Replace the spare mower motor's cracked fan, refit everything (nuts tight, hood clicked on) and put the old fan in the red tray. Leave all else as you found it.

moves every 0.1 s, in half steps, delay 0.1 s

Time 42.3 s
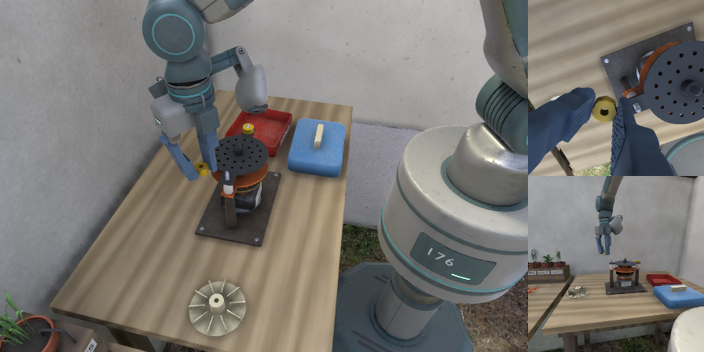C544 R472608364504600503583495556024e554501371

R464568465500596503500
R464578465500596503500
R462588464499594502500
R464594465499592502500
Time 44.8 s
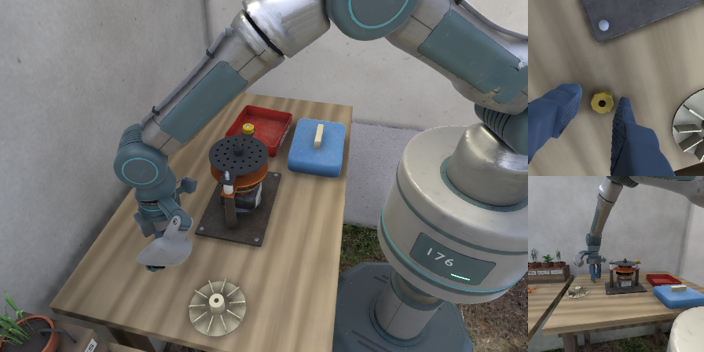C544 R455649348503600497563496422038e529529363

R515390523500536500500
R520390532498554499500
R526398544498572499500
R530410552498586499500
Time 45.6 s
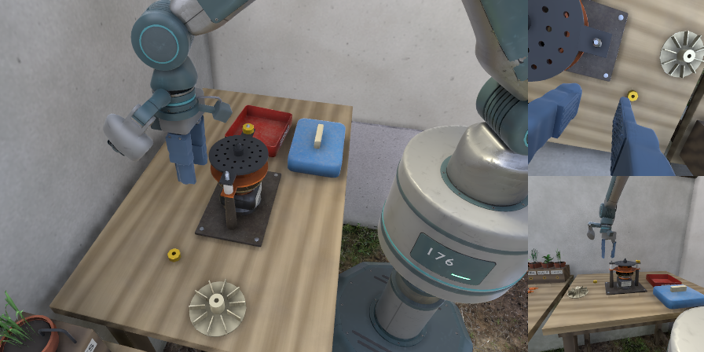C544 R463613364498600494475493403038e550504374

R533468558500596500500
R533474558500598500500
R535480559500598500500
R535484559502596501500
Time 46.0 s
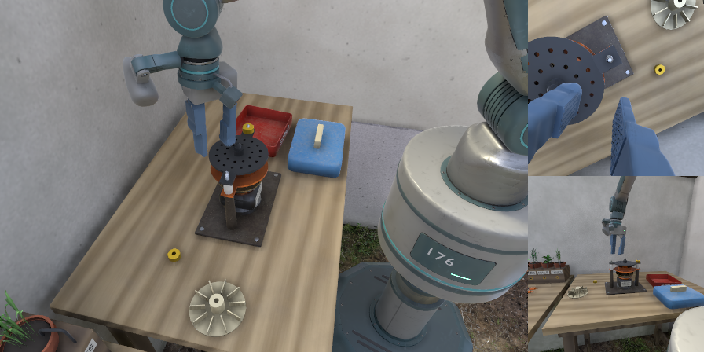C544 R471606378493600496412492454038e559497378

R532486559502596501500
R532490559502598501500
R533494560502598501500
R536496560503596500500
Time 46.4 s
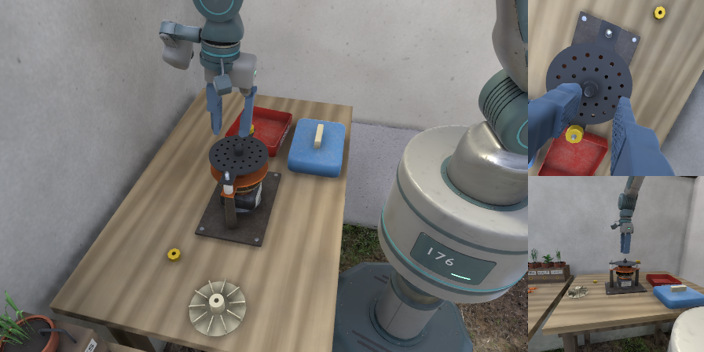C544 R478604391491600502404490525038e566493382

R536498560503596500500
R535502559504598501500
R535506559504596501500
R531510554503588500500
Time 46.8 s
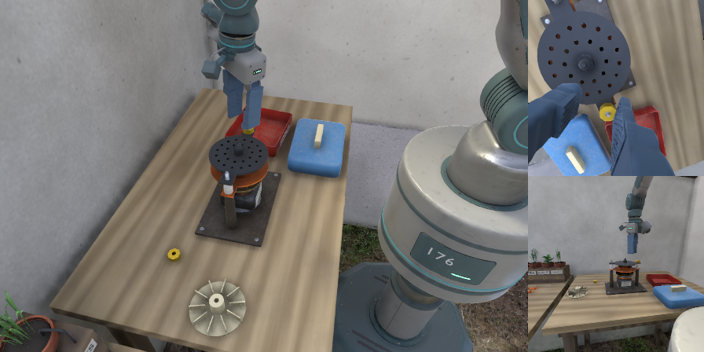C544 R485604404494599509445489583038e570491385

R524514537503562500500
R515522520503534500500
R508532506500514500500
R503540503500504500500
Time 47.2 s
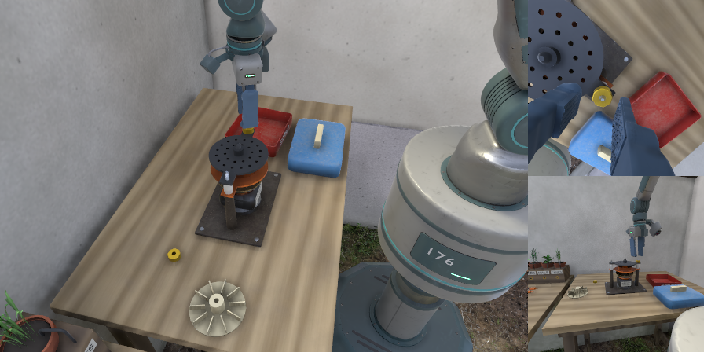C544 R489609411498599512482488598038e569492387

R502534501
R503522500
R504512498
R504506498
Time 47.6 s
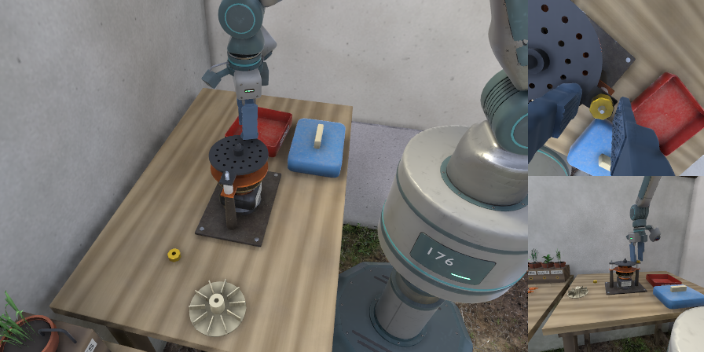C544 R489615411498599512483488598038e565494388

hold
R503498500
hold
hold
R503498500500500500462
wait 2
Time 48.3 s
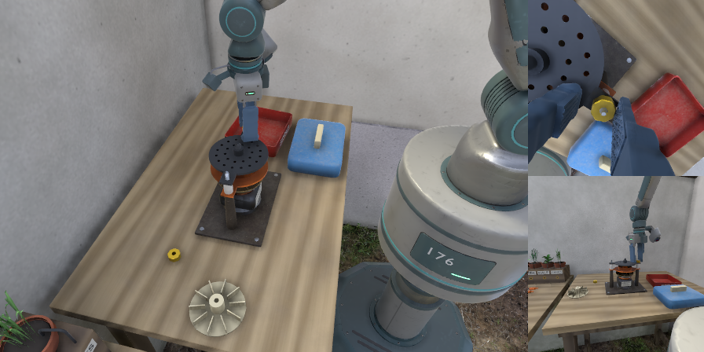C544 R489616411498599512483488598038e565494388

hold
hold
hold
R500498500500484500500
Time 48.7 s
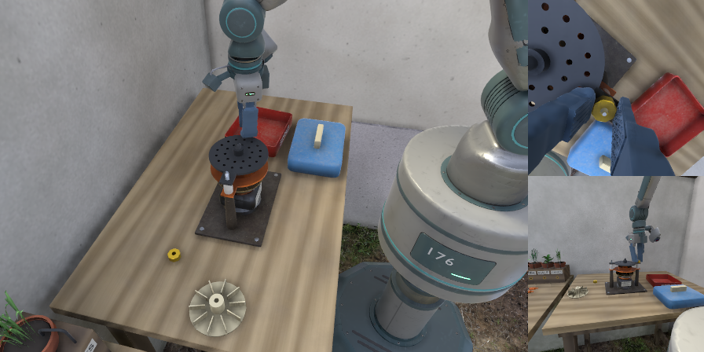C544 R489616411498599512483488598024e565494388

R497498500500456500500
R494498498497426500500
R492498494497402500500
R493498492499388502500
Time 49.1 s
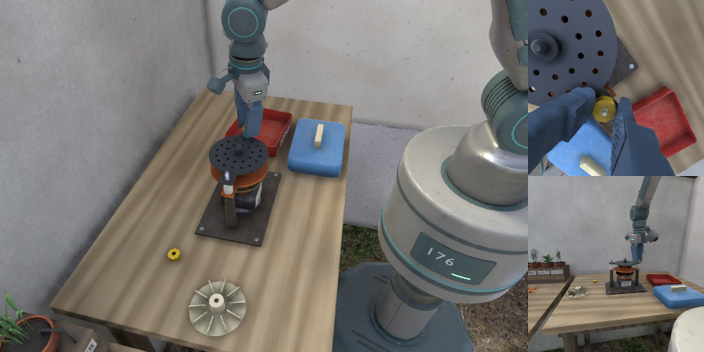C544 R488616411496599512462488592024e566494388

R495498491499386502500
R497498487500386500500
R500498487500384500500
R503498487500384500500
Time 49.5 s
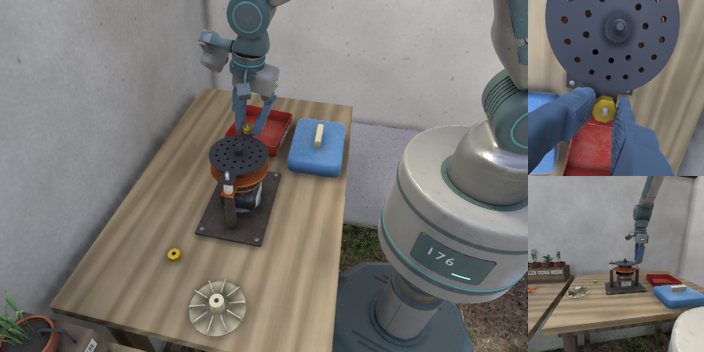C544 R486616408488599503404488524024e567493389

R506498487497386500500
R507498488497386500500
R509496489499384502500
R512496492499384502500
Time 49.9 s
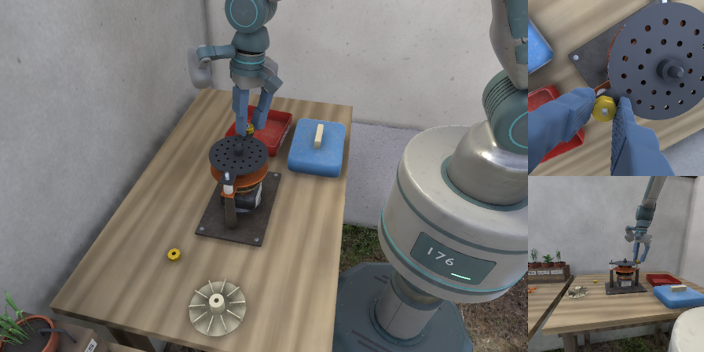C544 R487616406491599493419488442024e566494390

R513496493499384502500
R514496496499386502500
R514496499499386502500
R514496501497384500500
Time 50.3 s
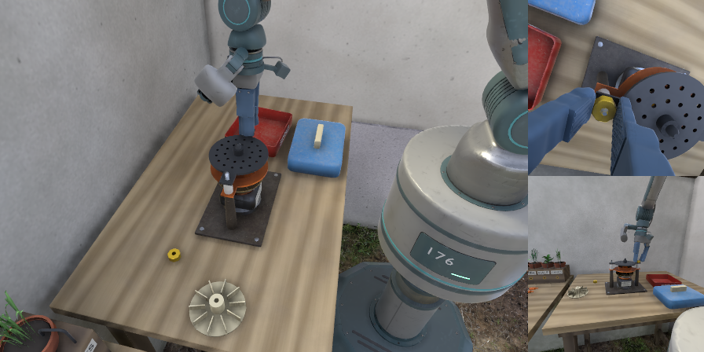C544 R490616404499599489492489401024e564495391

R513496503497384500500
R512496507497386500500
R511496509498386499500
R508496509500384500500
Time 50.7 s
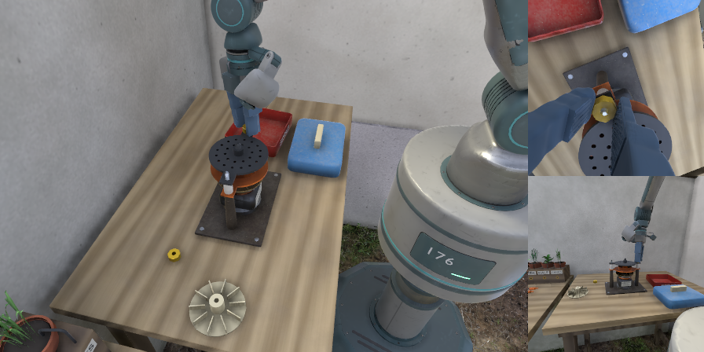C544 R492616405508599492570488430024e562496391

R506496512500384500500
R503496513500384500500
R501498511500384500500
R498498512500386500500
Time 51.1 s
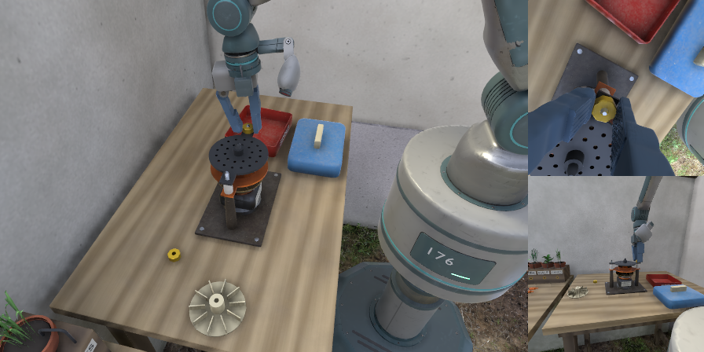C544 R493616408512599500599488498024e561497390

R497498510500386500500
R495498509500394500500
R495498506500412500500
R497498503500442500500
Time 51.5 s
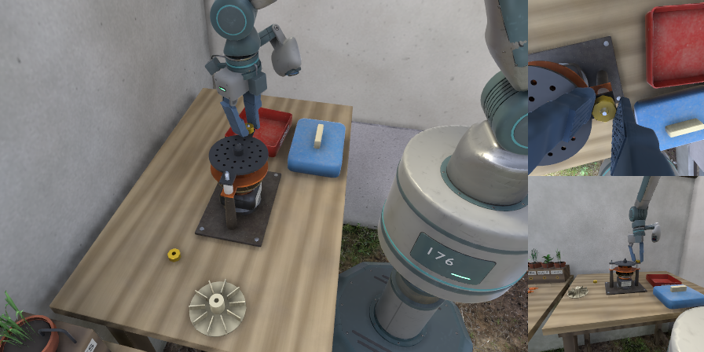C544 R492616410508599509567488574024e563496388

R502498501500474500500
hold
hold
R504498501500500500510
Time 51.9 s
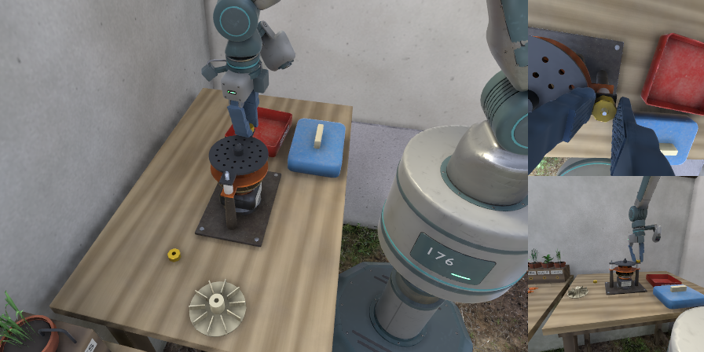C544 R491616411505599511537488592024e563495388

hold
hold
hold
R503496500500504500500
R506496499500520500500
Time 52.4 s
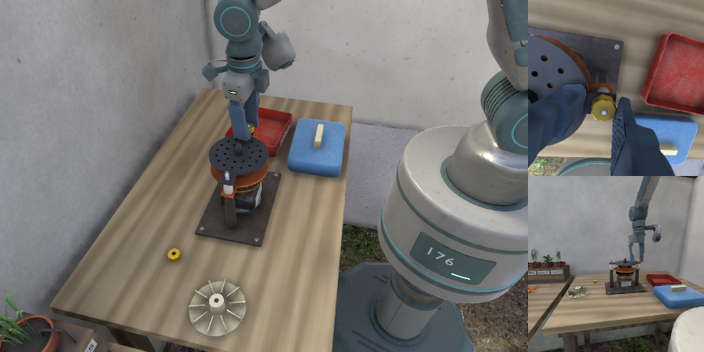C544 R491616411505599511537488592034e563495388

R508496499499544502500
R513498497499574502500
R512498494500598500500
R510498490500608500500
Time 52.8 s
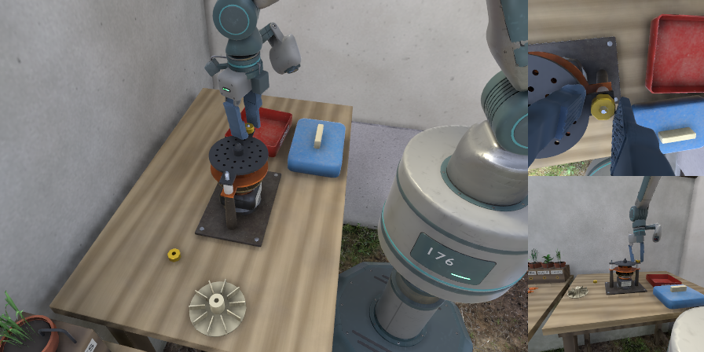C544 R492616410507599510558488581034e563495388

R509498486500608500500
R507498485500610500500
R503498484499610502500
R499498486500610503500
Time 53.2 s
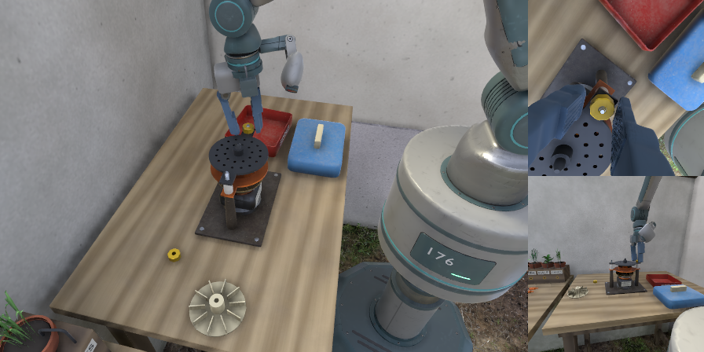C544 R494616408511599501599489504034e562496390

R497496487502610501500
R493496489500608500500
R492498491500608500500
R491498492502610501500
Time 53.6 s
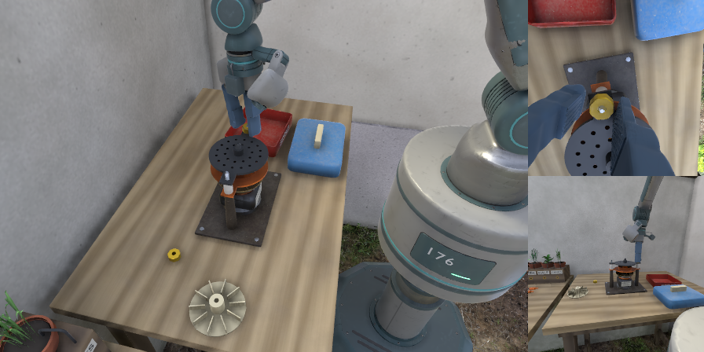C544 R492616405507599493570490429034e563496390

R489498494502610501500
R488498498502610501500
R487498503502608501500
R488496506502608501500
